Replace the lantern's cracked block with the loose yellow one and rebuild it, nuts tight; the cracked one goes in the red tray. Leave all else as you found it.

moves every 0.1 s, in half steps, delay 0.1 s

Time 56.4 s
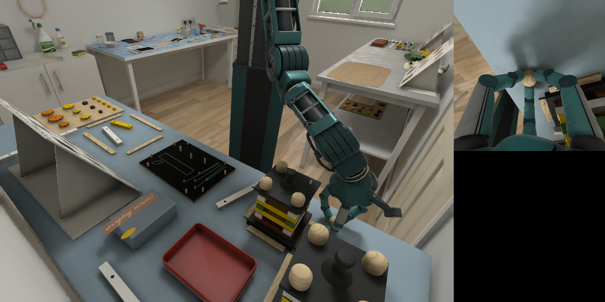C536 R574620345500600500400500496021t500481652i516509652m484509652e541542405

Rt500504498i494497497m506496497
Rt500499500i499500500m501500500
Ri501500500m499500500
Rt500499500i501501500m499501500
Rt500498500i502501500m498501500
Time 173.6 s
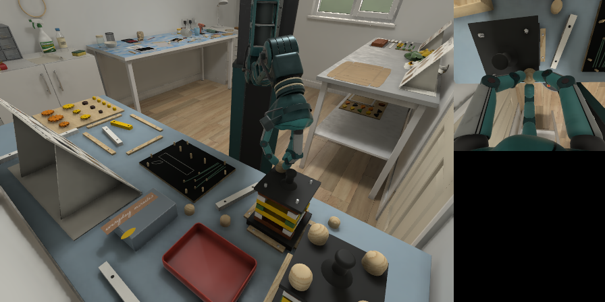C536 R537585361501599488463512592017t500483653i514508652m485508653e529557444

R499508497500388513500t500505499m502499498
R501506498500386513500t500507498i497498501m504497498
R500504500500394511500t500508496i496498500m507496497
R499496502502432507500t500509495i494497499m509495497
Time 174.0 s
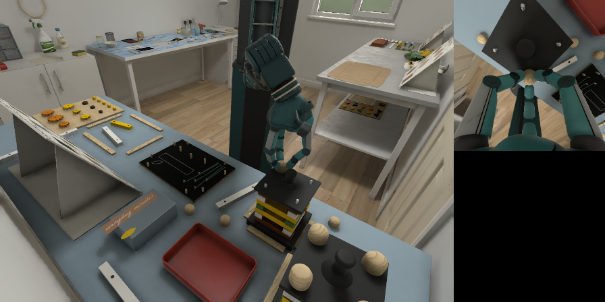C536 R537586360501599487407505536019t500483654i515509653m484509653e527555434

R497488503502482501500
R497490501502542494500
R499496502502588490500t500494503i500500498m499501501
R501500503502608488500t500488506i503502498m495503502
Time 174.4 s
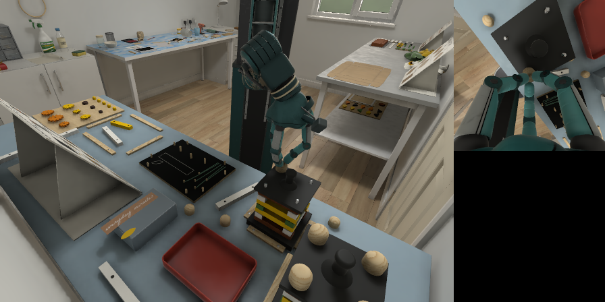C536 R537584361502599488402504521007t500490649i511507653m489506652e526555431

R502500501501610485500t500491504i505503498m494504502
R501500498500610487500t500499500i503501500m498501500
R501500498500604489500i501500501
R501508498498564493500t500503499
